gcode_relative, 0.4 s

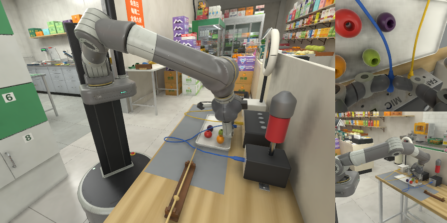R 651 378 844, -16 51 -84, -49 70 52, 3, tips 0 -15 157, 30 95 176, 0 12 159, -30 102 174. Camera 1009 -115 1159, -80 45 -39, 51 86 -6

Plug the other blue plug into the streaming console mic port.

G91 G1 X2.1 Y2.2 Z-4.1 A-0.4 B1.1 C0.5 S0.0
M100 (thumb) 0.0 -7.0 4.0
M100 (index) 0.0 -0.3 0.0
M100 (middle) 0.0 9.0 7.0
M100 (ring) 0.0 -0.2 0.2
